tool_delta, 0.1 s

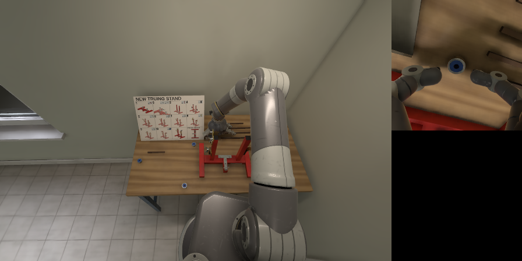R 129 949 586, 0 100 0, 95 0 31, 39, tips 0 -33 158, 30 124 157, 0 29 160, -30 125 157. Base. Camera 980, 0 83 55, 100 0 0

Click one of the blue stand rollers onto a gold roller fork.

R500500514500500500490t500506500i500500500m500495500r500499500 B500500500
